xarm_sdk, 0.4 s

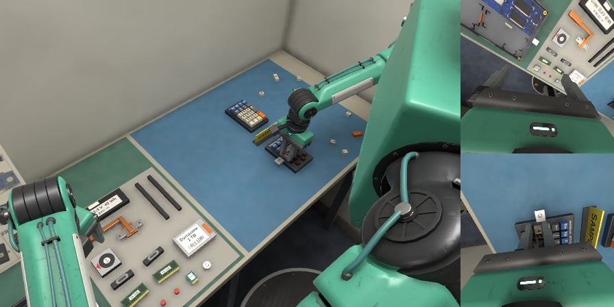R 297 -319 45, 4 8 -100, 91 -41 0, 22. L 560 310 257, 0 0 -100, 0 -100 0, 110. Base. Camera 214 486 943, 21 -62 -76, -92 -39 6
right.set_servo_cartesian([297.5, -319.4, 44.8, 180.0, -4.9, 65.7])
right.set_gripper_position(167)
left.set_servo_cartesian([559.9, 309.5, 256.7, 179.9, 0.1, 0.0])
left.set_gripper_position(850)
base.move(0.0, 0.0, 0.0)

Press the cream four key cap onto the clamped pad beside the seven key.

right.set_servo_cartesian([297.4, -319.6, 50.6, 180.3, -5.3, 65.7])
right.set_gripper_position(0)
left.set_servo_cartesian([560.0, 309.5, 256.6, 180.0, 0.2, 0.0])
